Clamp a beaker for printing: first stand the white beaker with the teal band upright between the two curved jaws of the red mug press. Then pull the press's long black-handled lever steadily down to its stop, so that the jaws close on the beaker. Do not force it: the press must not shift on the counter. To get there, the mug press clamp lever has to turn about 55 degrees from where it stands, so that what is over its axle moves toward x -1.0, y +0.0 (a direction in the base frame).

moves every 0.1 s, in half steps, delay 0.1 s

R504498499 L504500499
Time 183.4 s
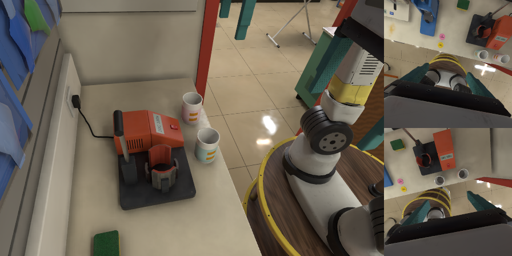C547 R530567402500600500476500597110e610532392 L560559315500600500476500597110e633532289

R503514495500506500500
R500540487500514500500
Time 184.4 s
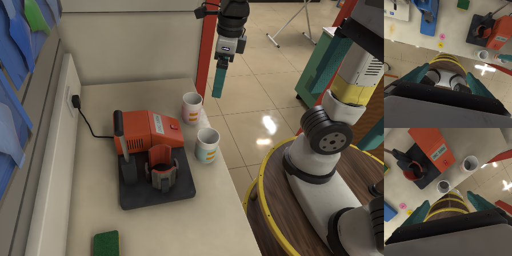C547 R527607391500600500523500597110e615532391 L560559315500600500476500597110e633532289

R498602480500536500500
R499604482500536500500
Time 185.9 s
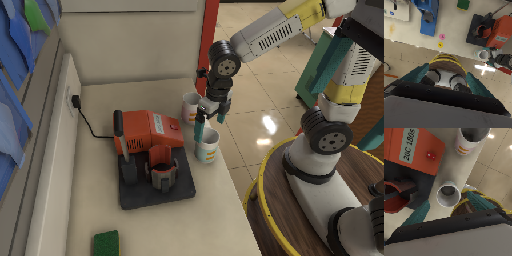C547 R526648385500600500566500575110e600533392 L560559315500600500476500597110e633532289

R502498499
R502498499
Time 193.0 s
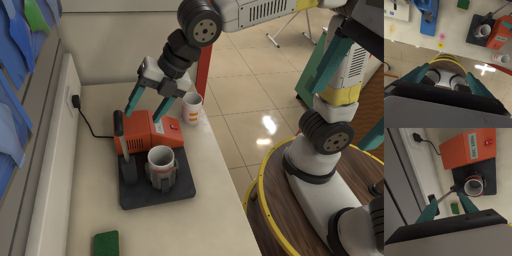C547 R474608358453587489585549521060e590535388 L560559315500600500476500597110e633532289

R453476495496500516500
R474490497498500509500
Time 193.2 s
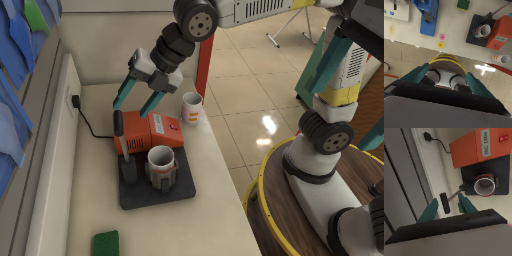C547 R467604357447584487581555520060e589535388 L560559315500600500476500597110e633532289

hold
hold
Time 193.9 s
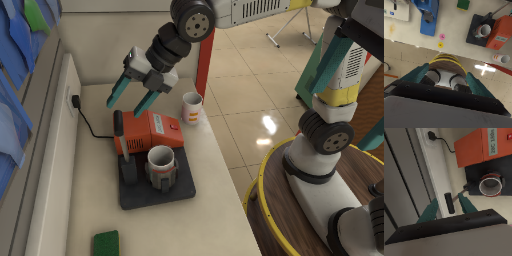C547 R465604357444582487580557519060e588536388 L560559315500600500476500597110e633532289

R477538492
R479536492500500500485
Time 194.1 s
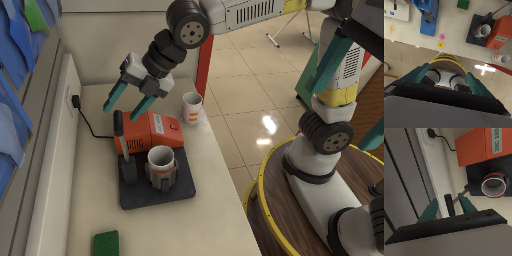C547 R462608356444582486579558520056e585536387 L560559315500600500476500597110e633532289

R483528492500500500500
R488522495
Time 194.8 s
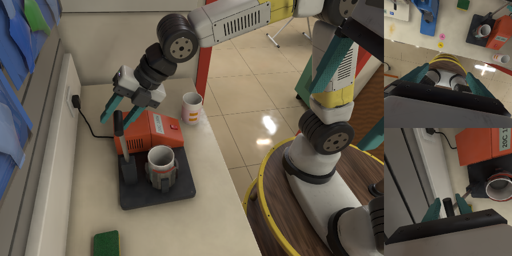C547 R458614355444582486579558520045e580538386 L560559315500600500476500597110e633532289

hold
hold
hold
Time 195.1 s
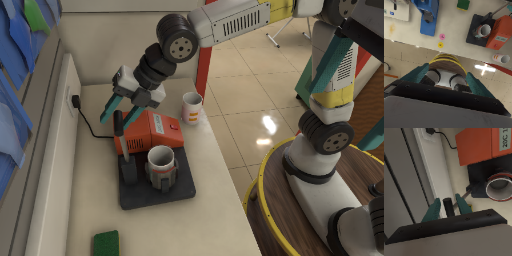C547 R458614355444582486579557520045e579538386 L560559315500600500476500597110e633532289

hold
R504498501
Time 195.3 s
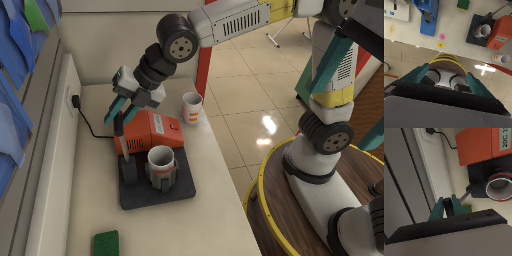C547 R458614355444582486579557520022e579538386 L560559315500600500476500597110e633532289

R509498502
R518498505
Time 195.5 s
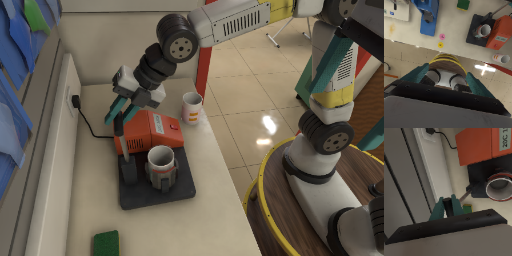C547 R458614355444582486579558520022e579538386 L560559315500600500476500597110e633532289

R529500508
R538500510
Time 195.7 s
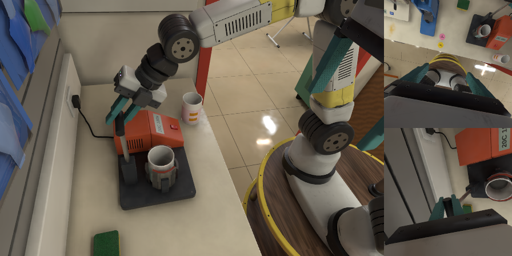C547 R459614355444581486579558520022e581538387 L560559315500600500476500597110e633532289

R543504511
R545508512
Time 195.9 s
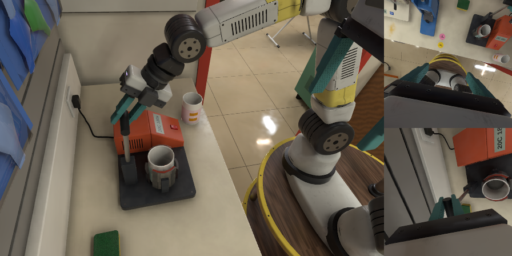C547 R463614356443581486579558520022e584537387 L560559315500600500476500597110e633532289

R547512511
R545514512
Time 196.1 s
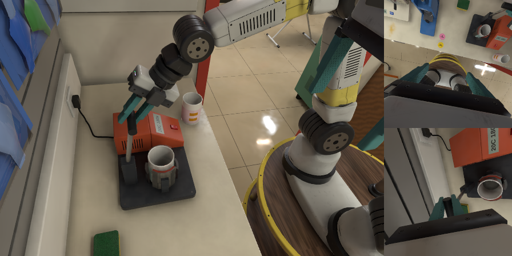C547 R467614357443581486579559520022e588535388 L560559315500600500476500597110e633532289

R545518512
R543520511
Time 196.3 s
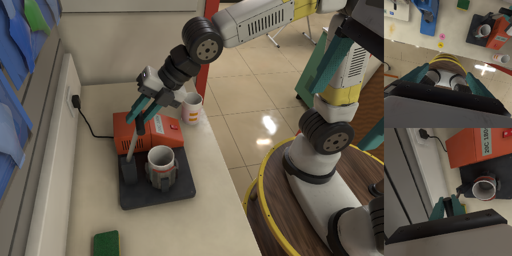C547 R471615358443581486579559519022e592535389 L560559315500600500476500597110e633532289

R543522511
R541524511
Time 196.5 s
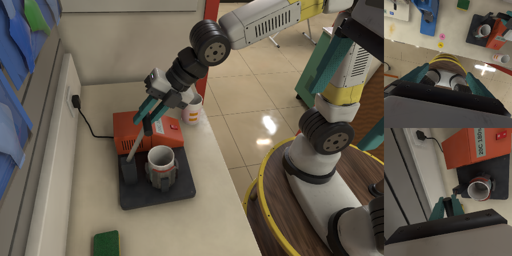C547 R476617359443581486579559519022e596534389 L560559315500600500476500597110e633532289

R541526511
R538528510
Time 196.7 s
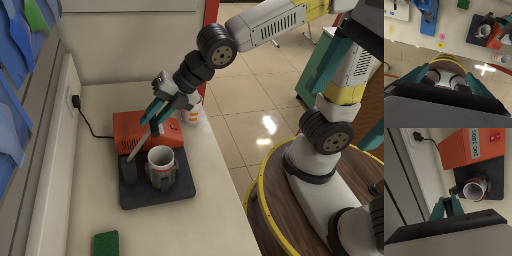C547 R480619360443581486579559520022e599533390 L560559315500600500476500597110e633532289

R536528510
R534530509
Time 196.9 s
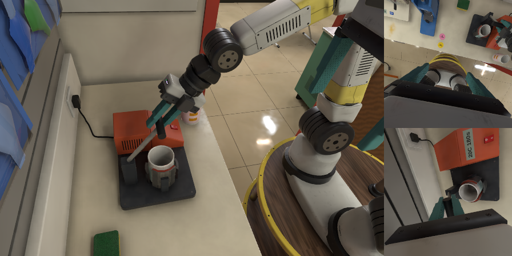C547 R483622361443581486579559520022e601533390 L560559315500600500476500597110e633532289

R531530508
R529530508
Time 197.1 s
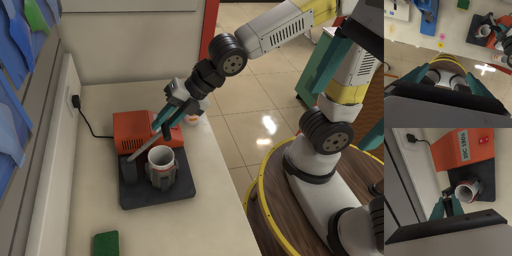C547 R487625362443581486579558520022e603533391 L560559315500600500476500597110e633532289

R524526505
R520522505
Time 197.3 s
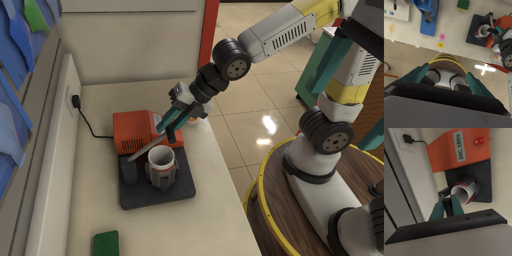C547 R490629363444581486579558520022e604533391 L560559315500600500476500597110e633532289

R516516504
R511514503
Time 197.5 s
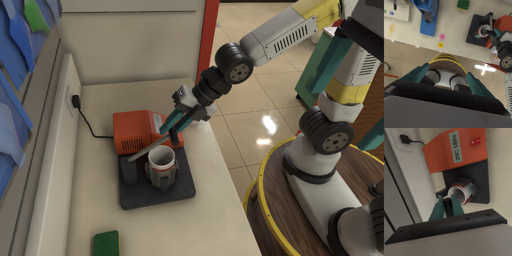C547 R492631363444581486579558520022e605533391 L560559315500600500476500597110e633532289

R509510502
R507508502
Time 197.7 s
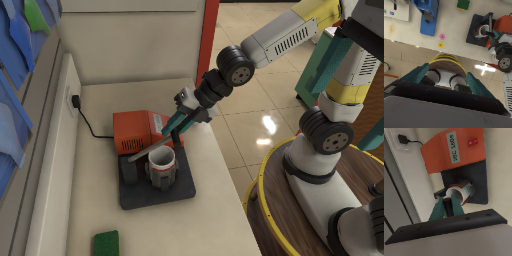C547 R493633364444581486579558520022e605533391 L560559315500600500476500597110e633532289

hold
R504502501
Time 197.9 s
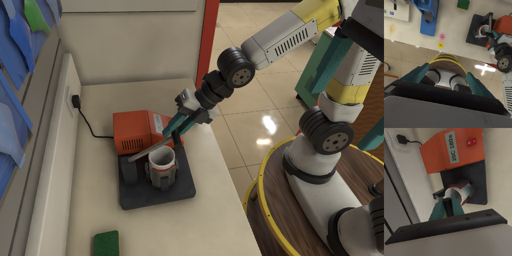C547 R493634364444581486579558520022e605533391 L560559315500600500476500597110e633532289

hold
hold
R502498499500500500500
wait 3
R502498501500500500523
hold
hold
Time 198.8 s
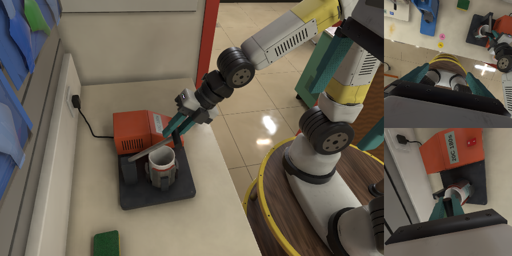C547 R493634364444582486579558520022e605533391 L560559315500600500476500597110e633532289

hold
R502498499
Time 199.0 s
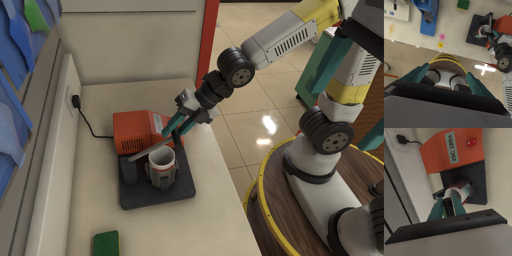C547 R493634364444582486579558520038e605533391 L560559315500600500476500597110e633532289

hold
R508492500500500500515
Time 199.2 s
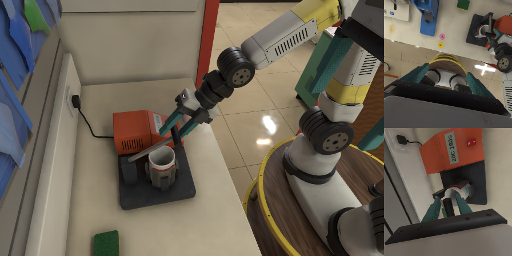C547 R493634364444582486579558520045e605533391 L560559315500600500476500597110e633532289

R522476504
R534456511500500500523
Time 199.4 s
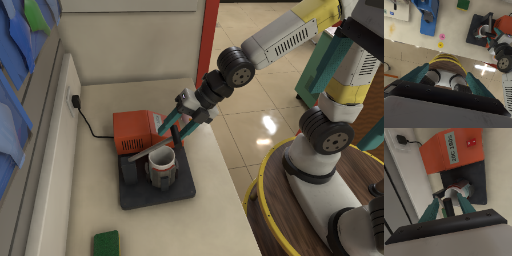C547 R494633364444582486579558520060e606532391 L560559315500600500476500597110e633532289

R541436519
R543422525500500500521
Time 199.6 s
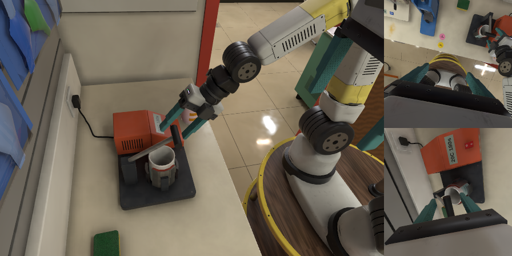C547 R497629365444582486579558520081e612532392 L560559315500600500476500597110e633532289

R541420532
R535430534500500500508
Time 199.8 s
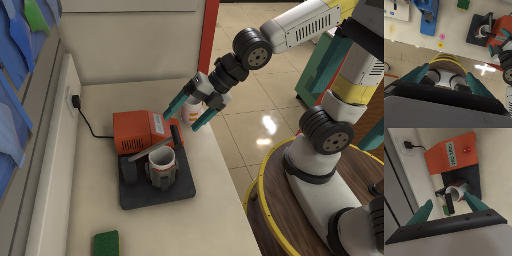C547 R502620368444581486579558519102e621532393 L560559315500600500476500597110e633532289

R525446528
R516466518
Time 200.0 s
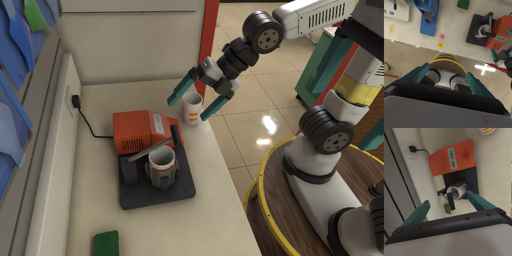C547 R505612371443581486579558519110e628533394 L560559315500600500476500597110e633532289

R509484508
R504496501
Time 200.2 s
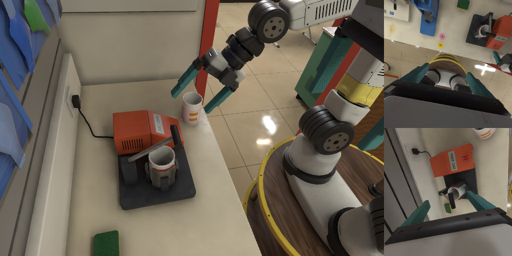C547 R507608374444581486579558519110e631534394 L560559315500600500476500597110e633532289

hold
hold
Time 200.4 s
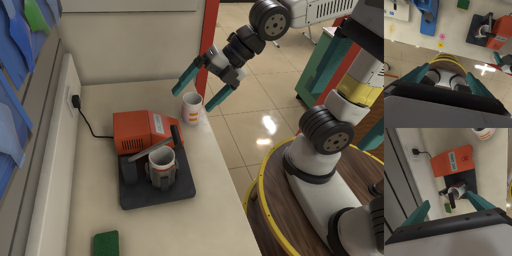C547 R507608374444581486579558519110e631534394 L560559315500600500476500597110e633532289

hold
hold
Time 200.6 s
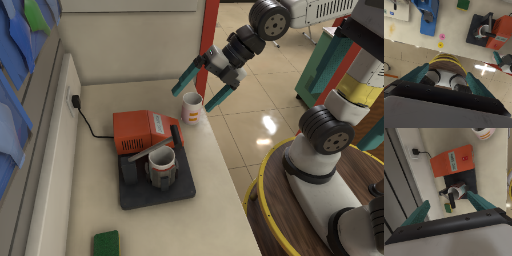C547 R507608374444581486579558519110e631534394 L560559315500600500476500597110e633532289

hold
hold
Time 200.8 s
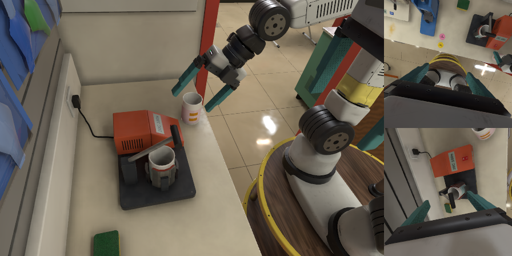C547 R507608374444581486579558519110e631534394 L560559315500600500476500597110e633532289

hold
hold
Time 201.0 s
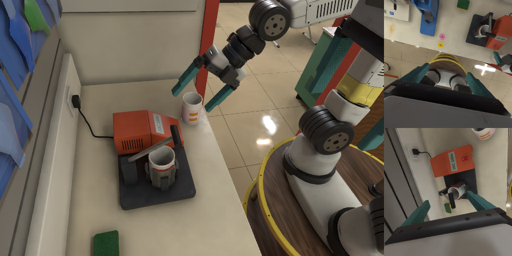C547 R507608374444581486579558519110e631534394 L560559315500600500476500597110e633532289

done
